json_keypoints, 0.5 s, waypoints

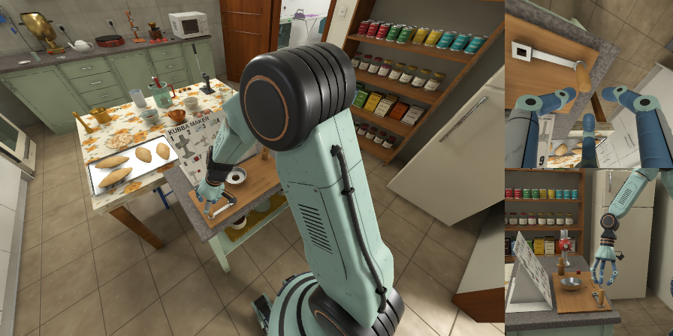R 437 165 127, 11 31 -94, -7 95 30, 41, tips 0 -28 147, 25 14 146, -24 14 146. Base. Camera 42 173 731, 59 -31 -75, -47 -88 0
{"arm": {"points": [423.5, 128.1, 240.1, 439.4, 136.7, 117.6, 434.9, 194.3, 136.1], "thumb": [0.0, -28.4, 146.6], "index": [24.7, 14.4, 146.3], "middle": [-24.2, 14.1, 146.3]}, "base": [0.0, 0.0, 0.000]}

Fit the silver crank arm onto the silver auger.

{"arm": {"points": [424.1, 127.8, 174.4, 439.4, 138.0, 52.0, 434.5, 195.9, 71.5], "thumb": [0.0, -28.7, 146.7], "index": [25.2, 14.4, 146.6], "middle": [-25.0, 14.7, 146.4]}}
